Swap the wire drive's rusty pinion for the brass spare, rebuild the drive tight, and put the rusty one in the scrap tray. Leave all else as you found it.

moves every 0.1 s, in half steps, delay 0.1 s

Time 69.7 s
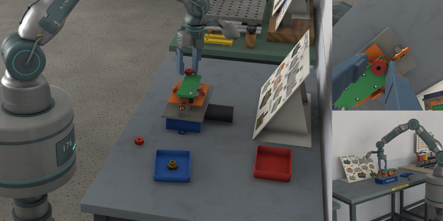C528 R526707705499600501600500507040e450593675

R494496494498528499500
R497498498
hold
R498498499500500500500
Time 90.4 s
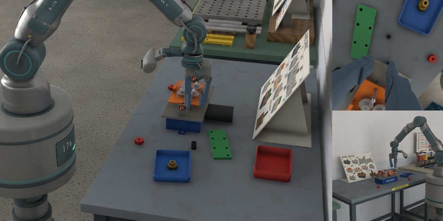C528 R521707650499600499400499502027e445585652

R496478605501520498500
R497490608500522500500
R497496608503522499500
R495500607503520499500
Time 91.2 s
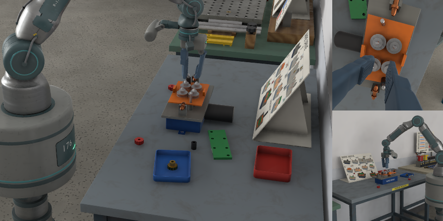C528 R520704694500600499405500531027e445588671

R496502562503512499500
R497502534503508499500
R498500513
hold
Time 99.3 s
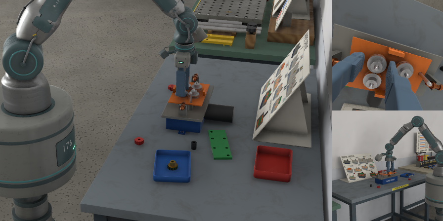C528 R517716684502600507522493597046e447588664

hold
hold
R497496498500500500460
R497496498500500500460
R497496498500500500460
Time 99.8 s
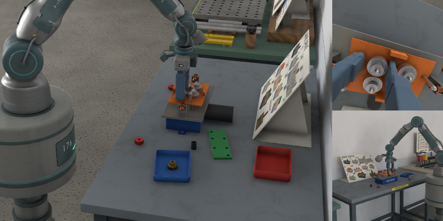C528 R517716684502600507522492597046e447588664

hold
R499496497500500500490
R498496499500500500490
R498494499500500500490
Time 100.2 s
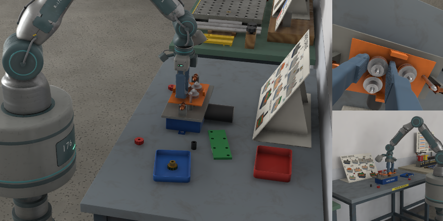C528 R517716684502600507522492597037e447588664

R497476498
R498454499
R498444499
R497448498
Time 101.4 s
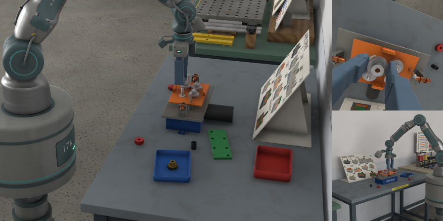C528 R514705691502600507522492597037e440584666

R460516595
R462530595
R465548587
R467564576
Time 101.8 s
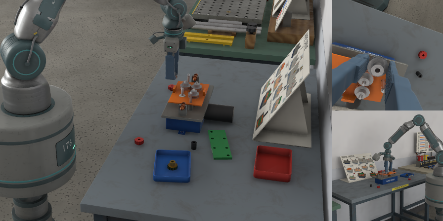C528 R506714712502600507522493597037e440586676

R473580564
R478590552
R481590540
R485584531501500498500
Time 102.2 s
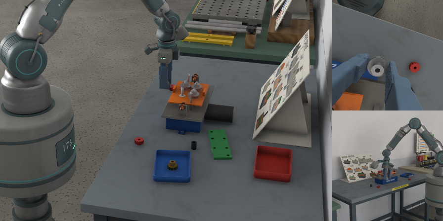C528 R502730722501600507522493597037e447594686

R490566520
R495548508
R497522501
R497506498
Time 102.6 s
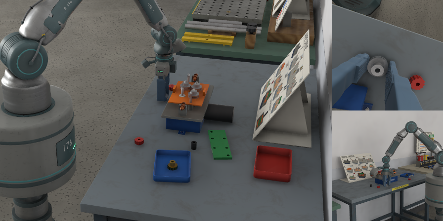C528 R501741725502600507522493597037e451600690

hold
hold
R498496499
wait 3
R498498499500500500511
hold
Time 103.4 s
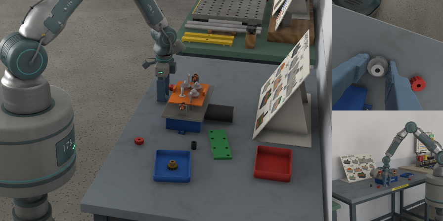C528 R501741725502600507522492597039e451600691

hold
hold
R498490499
R499470502
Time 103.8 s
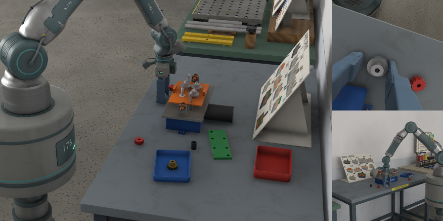C528 R501741725502600507522493597048e451600690

R501446498
R508420488
R517404473
R525398461
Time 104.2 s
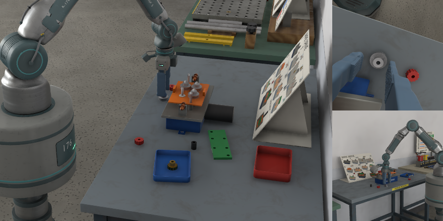C528 R503726723502600507522492597048e445593685

R532404451500500500497
R540414438
R547428428
R552444424
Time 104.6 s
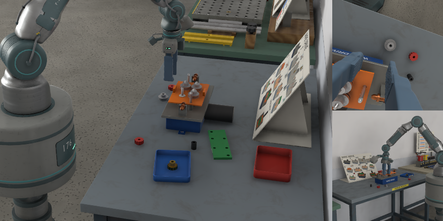C528 R512709711502600508522492597045e441586675

R547464431
R536484445
R522498462
R510502480500500500500
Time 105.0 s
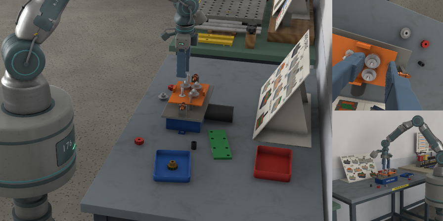C528 R519704700502600508522492597045e444587670

R502500494
hold
hold
R498510499
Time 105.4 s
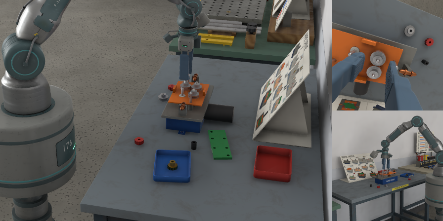C528 R520705699502600508522492597045e444587670

R498524499
R498538499
R496542499
R496538499
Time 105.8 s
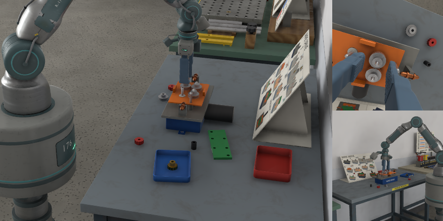C528 R521711699502600508522492597045e448590671

R497528498
R498514496
R495504492
hold
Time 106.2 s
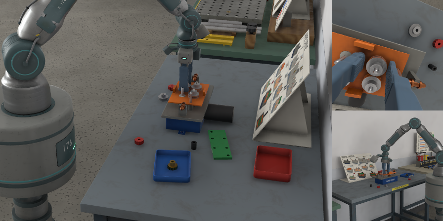C528 R520717699502600508522492597045e449591671

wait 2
R498496499500500500460
R498496499500500500460
R498496499500500500460
hold
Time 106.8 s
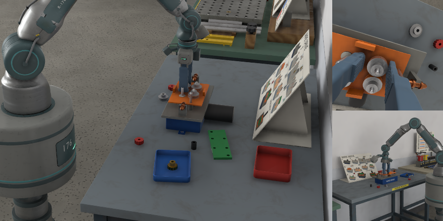C528 R520716698502600508522492597041e449591671

R497498498500500500490
R497498498500500500490
R497486498500500500490
R498464499
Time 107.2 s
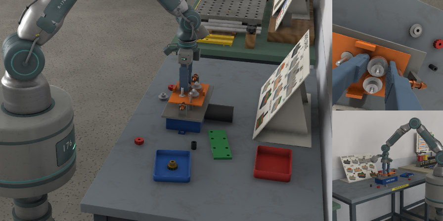C528 R520716698502600508522492597037e449591671

R498448499
R497444498
R497456498
hold
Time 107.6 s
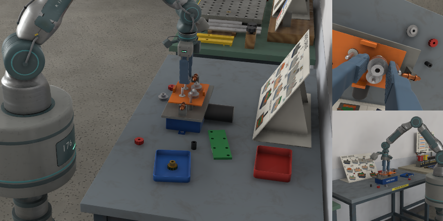C528 R520707698502600508522492597037e445587669

hold
R498498499
hold
R489494495498498499500
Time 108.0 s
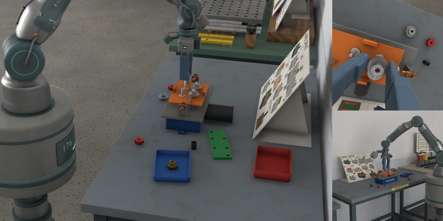C528 R520706698501600508522492597037e445587669

R474494485498490499500
R451498473500482500500
R429502459500474500500
R416512450500468500500
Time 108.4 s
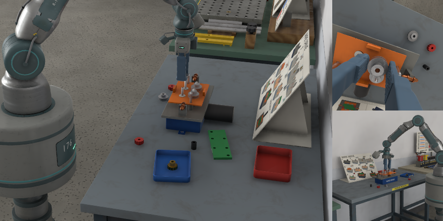C528 R512706693501600508510492599037e439583667

R410524448499464502500
R415542452499466502500
R424558455499470502500
R434572462499474502500
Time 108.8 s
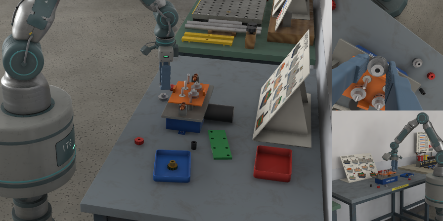C528 R497713684500600508488492599037e434580663

R444582468499478502500
R453586474499484502500
R462584478500488500500
R474572485500490500500
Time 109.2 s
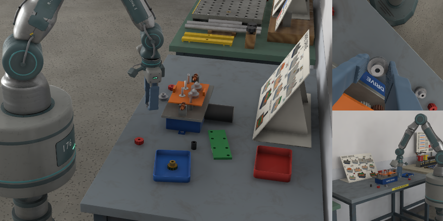C528 R485733678498600507473492596037e443585663

R485554490
R493532496
hold
hold
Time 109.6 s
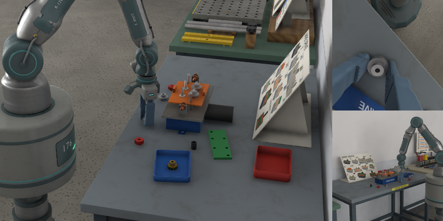C528 R484741677497600507471493595037e449589665

hold
hold
R498500499501500498511
hold
hold
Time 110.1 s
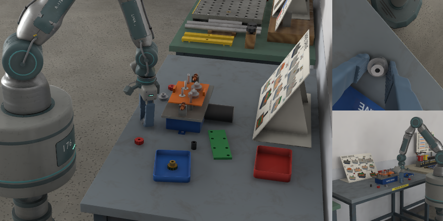C528 R484741677498600507471492595045e449589664

hold
R497488501
R495470504
R498444503500498500500
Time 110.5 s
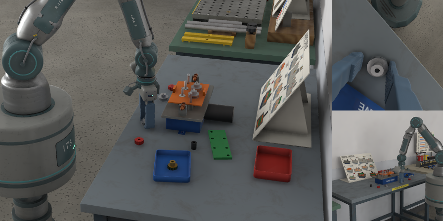C528 R484739677498600508471492595048e447588664

R505418503
R519404500500496500500
R535402501500494500500
R553412503499490502497
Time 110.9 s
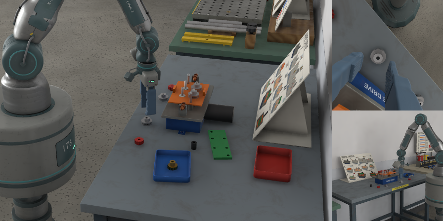C528 R486723678498600508469492595048e434580661

R571424505499486502500
R584436507500484500500
R591444507500482500500
R593458508500482500500
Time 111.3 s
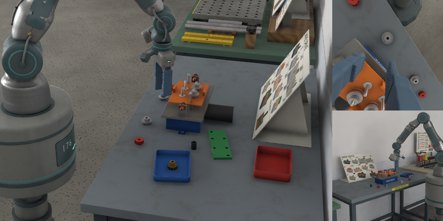C528 R504707680497600507458492590045e436580661

R593474508500482500500
R581490507500484500500
R561500506500488500500
R534504503501492498500
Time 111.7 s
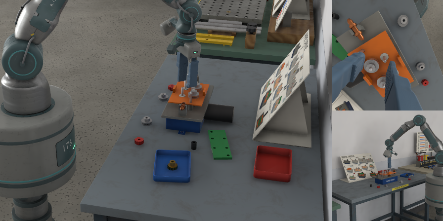C528 R521704681495600506448492585045e446587662

R513500499
hold
R498496499
hold
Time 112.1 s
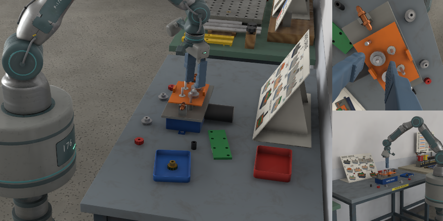C528 R523705681496600507447492584045e447588662

hold
R498510499
R498524499
R498538499
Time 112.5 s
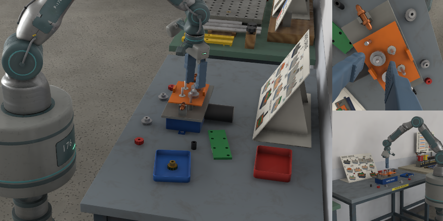C528 R523707682496600507447492584045e449589663

R498544499
R496540499
R497530498
R498514496
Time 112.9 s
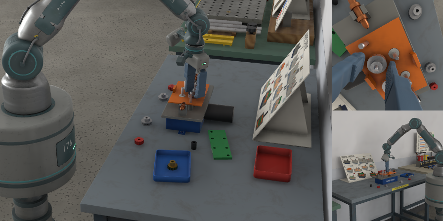C528 R523716682496600507447492584045e452592664

R502502494
hold
hold
R497496498500500500460
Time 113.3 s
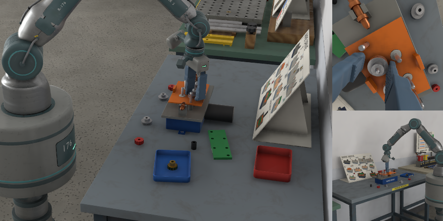C528 R523716681496600507447492584045e453592663

R497496498500500500460
R497498498500500500460
R498498499
R498498499500500500490
R498498499500500500490
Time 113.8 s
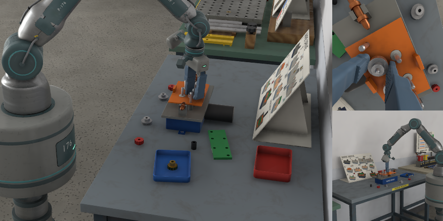C528 R523716681496600507447492584036e453592663

R498494499500500500490
R498476499
R498456499
R496444499
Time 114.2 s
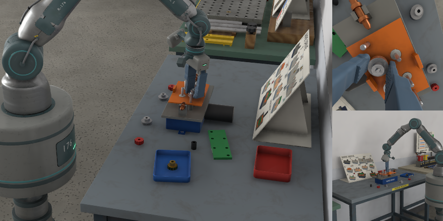C528 R523711681496600507447492584036e451591663

R496446499
R498466499
R498484499
hold
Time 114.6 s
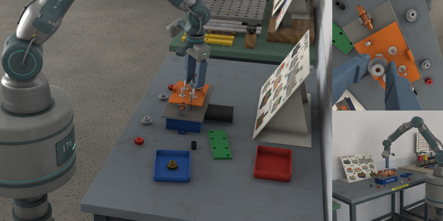C528 R523706681495600507447492584036e448589662

hold
R512496508500506500500
R530496520500512500500
R552498534498518499500
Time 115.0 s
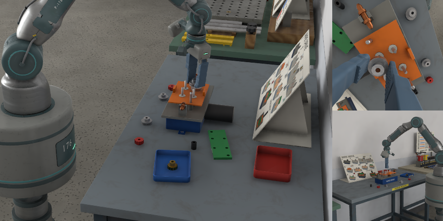C528 R526705683495600507450492586036e450590663

R567500544499524497500
R573512550499526497500
R575526549501528498500
R574540548501526498500
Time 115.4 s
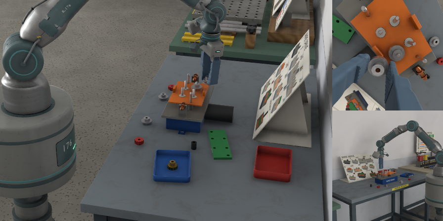C528 R541708693496600506467493594036e461601669

R572546547501526498500
R569550547501526498500
R569552545502526497500
R560564539501522496500
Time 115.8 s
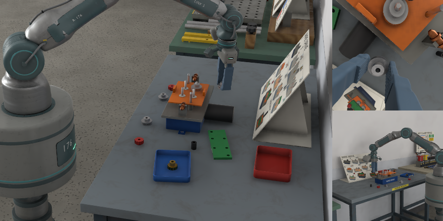C528 R556719703497600507485492599036e473619675

R547574531501516496500
R534578522501512498500
R525572516501510498500
R513558509
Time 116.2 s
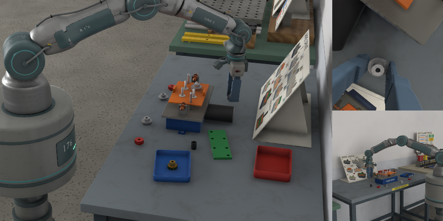C528 R565735708498600507495493600036e480636679

R505540503
R498518499
R498504499
hold
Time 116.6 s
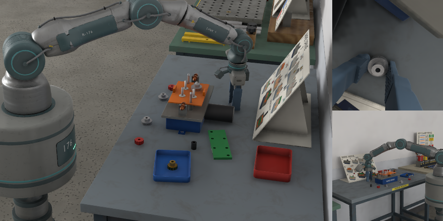C528 R566741709499600508496492600036e481640679

hold
R497500498500502500511
hold
hold
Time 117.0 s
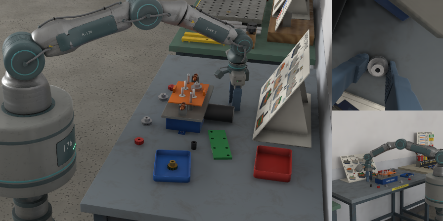C528 R566741709499600507497492600047e481641679

hold
R497494501
R496480502
R495462504
R488436500
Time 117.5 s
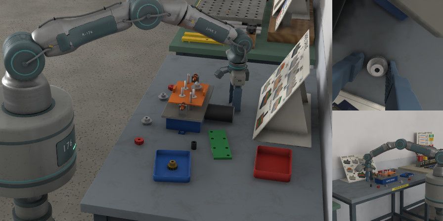C528 R566738710499600507497493600047e481639680

R478420493500504500500
R464412486500508500500
R448416481500510500500
R434424476500512500500
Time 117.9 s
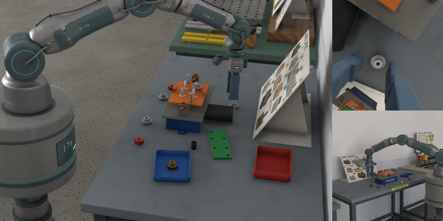C528 R561724708500600508500492600047e474622677

R426430474500514500500
R423436472500516500500
R421444470500516500500
R420460469499516502500
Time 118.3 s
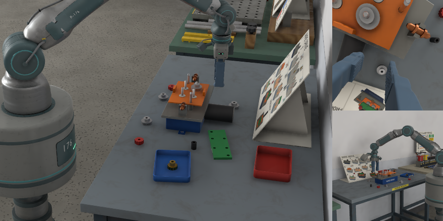C528 R544709702502600508512492599047e461602673

R423474472499516502500
R437490476501514503500
R456498483501510503500
R476500489
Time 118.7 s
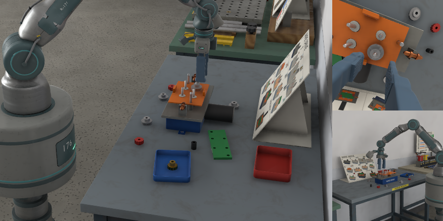C528 R532706697502600508521492597047e452593670

R491498496
R496498499500500500500
hold
hold
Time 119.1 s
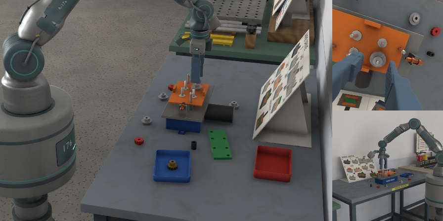C528 R530707697502600508522492597047e451592670

R498514499
R499534497
R497546498
R497540498
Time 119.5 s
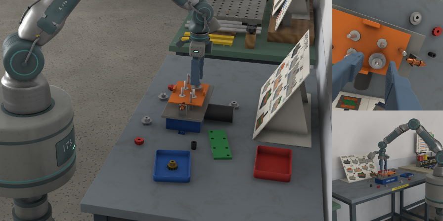C528 R530712697501600508522492597047e454595670

R496522495
R497506493
hold
R497496498
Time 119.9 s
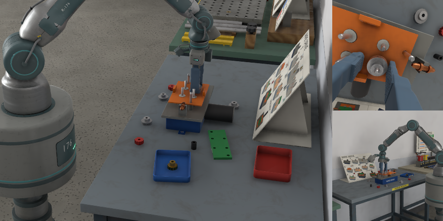C528 R530716696502600508522492597047e455596670

R497498498500500500460
R497498498500500500460
R497498498500500500460
hold
R497496498500500500490
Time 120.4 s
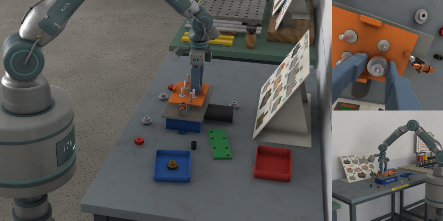C528 R530716696502600508522492597038e455596670

R498496499500500500490
R498494499500500500490
R498476499
R497454498
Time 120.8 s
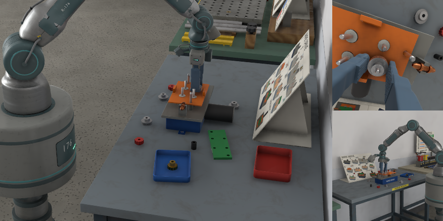C528 R530715696501600508522492597037e455595670

R497442498
R497448498
R498468499
R498486499
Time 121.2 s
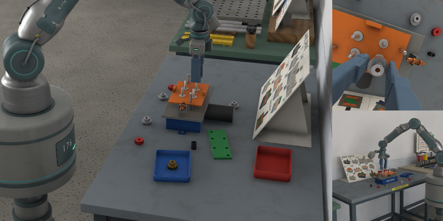C528 R530706696501600508522492597037e451592669

hold
hold
R478494500
R458494502
